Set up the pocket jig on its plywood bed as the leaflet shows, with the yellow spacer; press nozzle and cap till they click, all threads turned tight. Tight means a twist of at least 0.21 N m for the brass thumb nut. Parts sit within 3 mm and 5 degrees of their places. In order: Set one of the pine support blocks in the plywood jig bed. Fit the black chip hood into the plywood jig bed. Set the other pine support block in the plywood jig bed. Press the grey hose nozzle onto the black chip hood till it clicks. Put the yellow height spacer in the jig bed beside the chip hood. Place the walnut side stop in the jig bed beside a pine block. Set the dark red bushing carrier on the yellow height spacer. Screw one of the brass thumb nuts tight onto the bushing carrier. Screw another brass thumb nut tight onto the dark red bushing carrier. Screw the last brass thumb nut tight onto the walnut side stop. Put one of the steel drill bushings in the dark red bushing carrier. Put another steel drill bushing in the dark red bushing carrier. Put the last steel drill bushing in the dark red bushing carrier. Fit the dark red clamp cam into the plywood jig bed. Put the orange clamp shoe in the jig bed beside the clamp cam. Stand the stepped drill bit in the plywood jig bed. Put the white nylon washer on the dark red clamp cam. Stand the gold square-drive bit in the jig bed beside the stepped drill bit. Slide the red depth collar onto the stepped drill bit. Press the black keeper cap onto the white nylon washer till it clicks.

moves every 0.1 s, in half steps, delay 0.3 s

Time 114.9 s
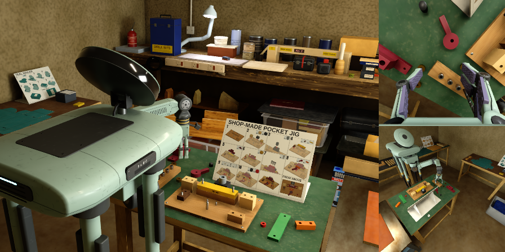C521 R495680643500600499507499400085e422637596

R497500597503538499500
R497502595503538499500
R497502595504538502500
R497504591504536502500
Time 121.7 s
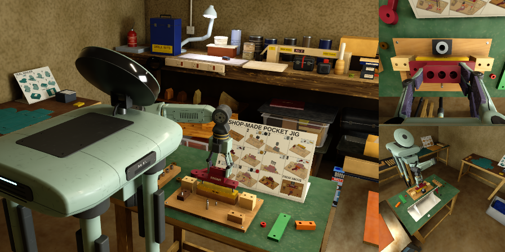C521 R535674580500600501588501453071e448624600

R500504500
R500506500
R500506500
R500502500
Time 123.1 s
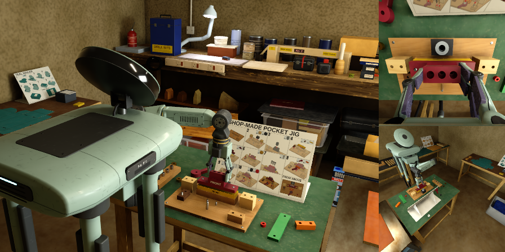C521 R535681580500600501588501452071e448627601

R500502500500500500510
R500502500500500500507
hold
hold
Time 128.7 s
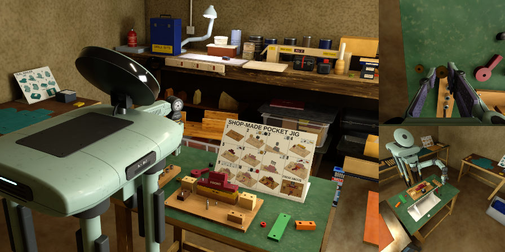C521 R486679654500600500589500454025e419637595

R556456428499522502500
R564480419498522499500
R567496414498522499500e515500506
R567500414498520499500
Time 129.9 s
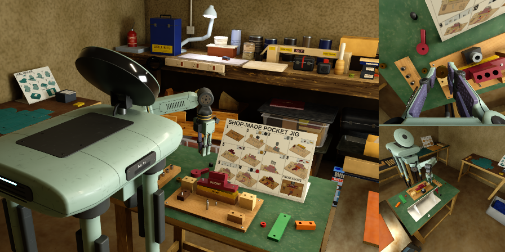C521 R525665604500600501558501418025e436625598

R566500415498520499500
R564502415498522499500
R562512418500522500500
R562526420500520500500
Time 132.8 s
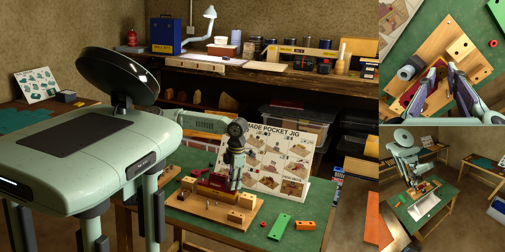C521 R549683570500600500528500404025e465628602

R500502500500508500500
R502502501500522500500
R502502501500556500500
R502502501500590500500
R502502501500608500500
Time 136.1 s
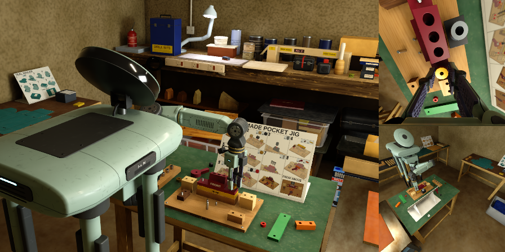C521 R549684570500600500574500567026e465623600

R502500501500602500500
R500498500500600500490
R500498500500602500500
R500498500500602500500e510544513
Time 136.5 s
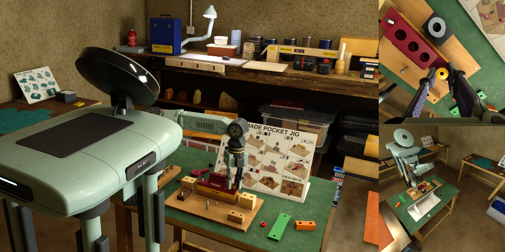C521 R549684570499600500600500503025e466631603

R500498500498600499500e509534509
R500498500500600500500e500500500
R500498500500598500500
R500498500500602500500e500500500
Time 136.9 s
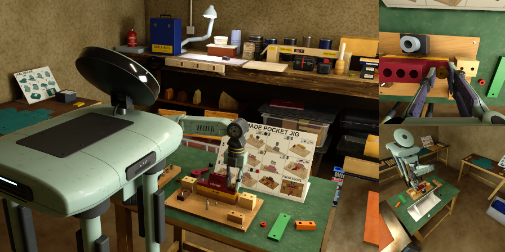C521 R550684570500600500580500440025e468638606

R500498500500602500500e498494499
R500498500500600500500
R500498500500602500500e499492497
R500498500500602500500
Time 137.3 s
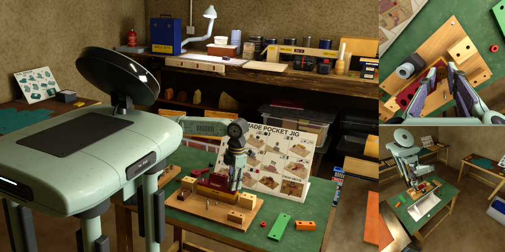C521 R550684570500600500510500400025e468638605

R500498500500600500500e502506501
R500498500500600500500e498496499
R500498500500592500510
R499498502500558500508
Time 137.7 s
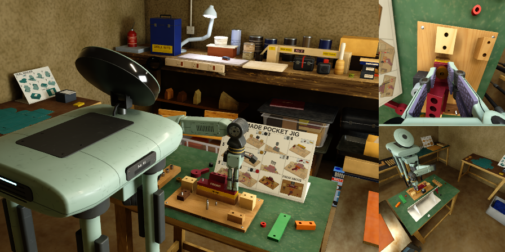C521 R550684570500600500439500421025e468639606

R499498502500510500500
R498498499500460500500
R501500498500420500500
R500500500500402500500
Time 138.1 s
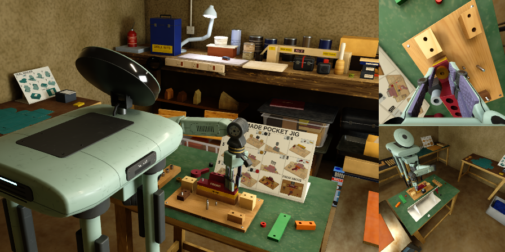C521 R550684570500600500419500441033e468639606

R499500502500398500500
R500500500500400500500
R501500498500398500500e497478492
R500500500500398500500e499492497
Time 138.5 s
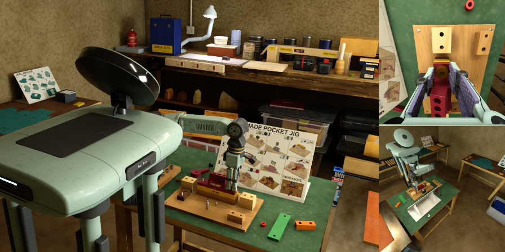C521 R550684570500600500477500403033e466632604

R500500500500400500500e496494498
R500500500500400500500e499502502
R500500500500402500500
R500500500500400500500e499504502
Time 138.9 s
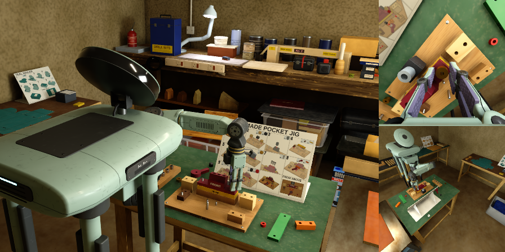C521 R550684570500600500550500414033e466628603

R498500499500398500500e499504502
R500500500500400500500e499504502
R500500500500402500500e500500500
R500500500500398500500e498496499
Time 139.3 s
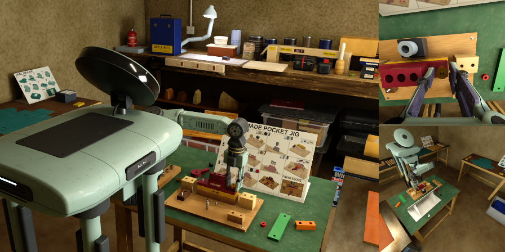C521 R549684570500600500596500471033e466629603

R500500500500398500500e500500500
R500500500500400500500e499494497
R500500500500408500486
R500500500500442500500
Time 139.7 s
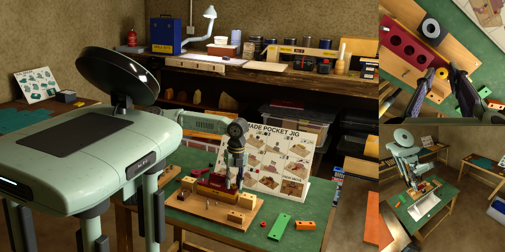C521 R549684570500600500593500536033e466628603

hold
hold
hold
R502500501500544500500
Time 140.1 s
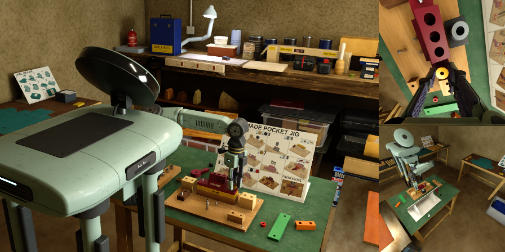C521 R549684570500600500570500572026e465625601

R502500501500584500490
R502500501500600500500e511544516
R502500501500602500500
R502500501500602500500
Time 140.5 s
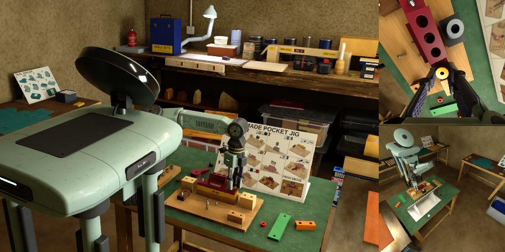C521 R549684570499600500592500540025e466628602

R502500501498602499500
R502500501498604499500
R502500501500602500500e501508503
R502500501500602500500
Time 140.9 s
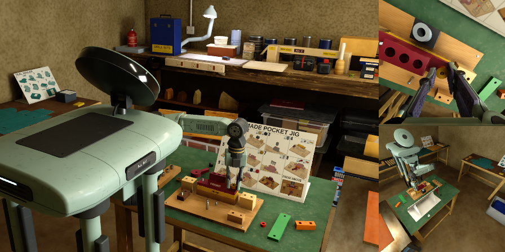C521 R549684570500600500597500476025e467636605

R500500500500602500500e498496499
R500500500500600500500e496492498
R500498500500600500500
R500498500500602500500e498496499
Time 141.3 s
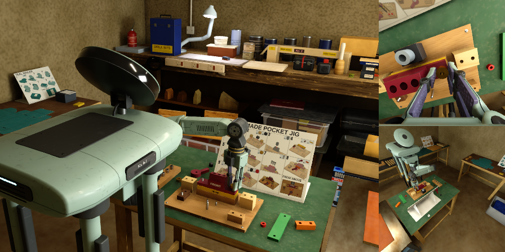C521 R549684570500600500546500411025e468638605

R500498500500602500500
R500498500500600500500e502504501
R500498500500600500500e499492497
R500498500500598500500
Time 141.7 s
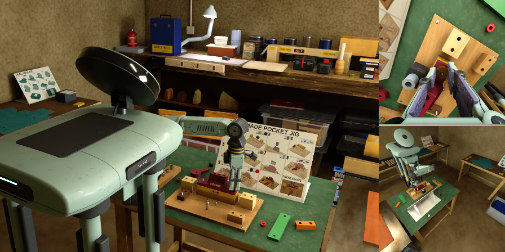C521 R550684570500600500481500402025e468638606

R500498500500592500510e502504501
R500498500500558500508
R498500499500512500500
R500502500500460500500
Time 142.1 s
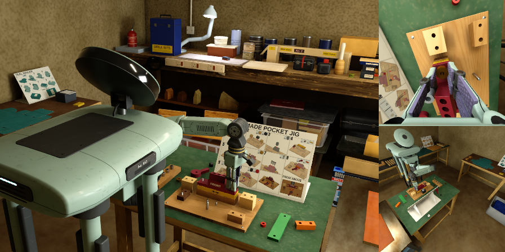C521 R550684570500600500421500438027e468639606

R500500500500420500500
R500498500500402500500
R500500500500400500500
R500500500500400500500
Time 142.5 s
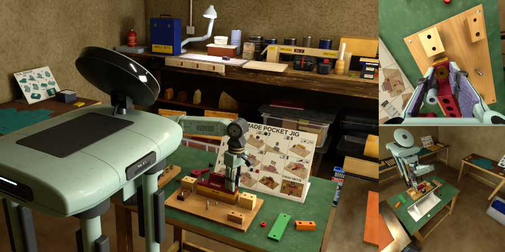C521 R550684570500600500436500423033e467635605

R500500500500400500500e495486496
R500500500500400500500
R500500500498398499500e497502501
R500498500500400500500e498506504
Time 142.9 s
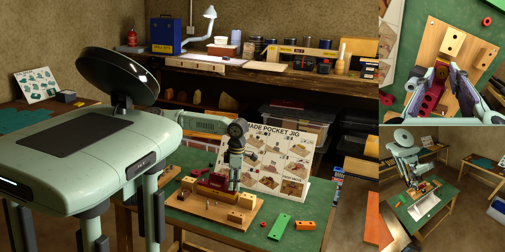C521 R550684570500600501506501400033e466629603

R500500500500400500500e498498499
R500502500500400500500e500502500
R500500500500402500500e498496499
R500500500500398500500e501504503
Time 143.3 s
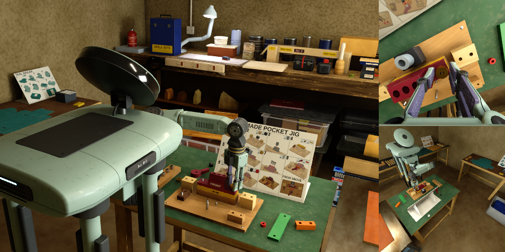C521 R550684570500600500573500432033e466628603

R500500500500400500500e500500500
R500500500500398500500e500502500
R499500502500398500500e500500500
R500500500500400500500
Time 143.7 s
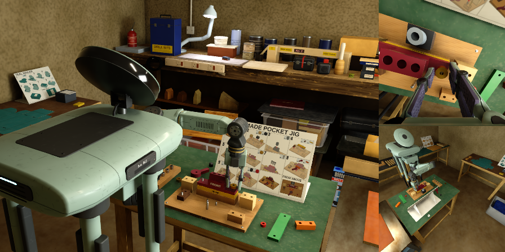C521 R550684570500600500600500508033e466629603

R500500500500408500485
R500500500500442500500
R500500500500488500500e500502500
R502500501500542500500
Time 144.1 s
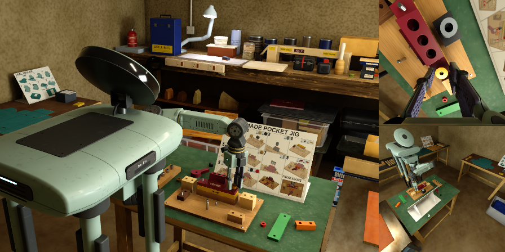C521 R550684570500600500575500566032e465625601

R502500501500582500500
R502500501500600500500
R502500501500600500490
R502500501498602499500e510542513
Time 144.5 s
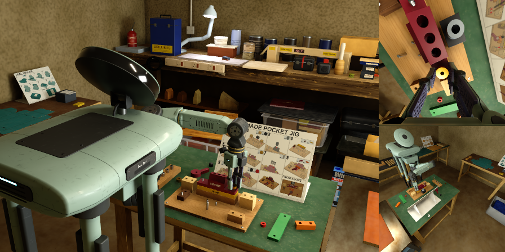C521 R549684570499600500588500548026e465628602

R502500501498602499500
R503500499500600500500
R503500499500602500500e504520506
R501500498500602500500e499504502
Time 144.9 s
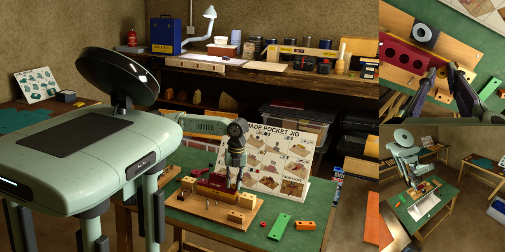C521 R549684570500600500597500477025e467635605

R501500498500602500500
R500500500498600499500e498498499
R500498500500602500500
R501498498500600500500e502504501
